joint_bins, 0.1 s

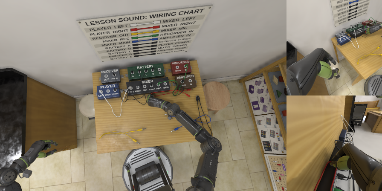R joints 32 46 -46 81 83 -23 -96, 606 -263 847, 77 -12 -62, 17 99 2, 0, tips 15 42 125, 17 51 126, 6 44 66, -9 40 59, -21 41 53. L joints 58 66 -40 82 105 -77 -8, 501 358 1073, -19 -38 -91, -90 43 2, 6, tips 15 -32 124, 15 -62 125, 6 -44 74, -10 -40 66, -22 -39 60. Torso joints 467. Base. Camera 405 -123 1965, 20 -8 -98, -38 -92 0

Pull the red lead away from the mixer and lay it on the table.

132 132 128 136 117 121 145 1 128 128 128 128 128 128 128 128 128 128 128 128 128 129 127 128 128 128 128 128 128 128 17 128 128 128 128 128 128 128 128 128 128 128 128 128 128 128 128 128 128 128
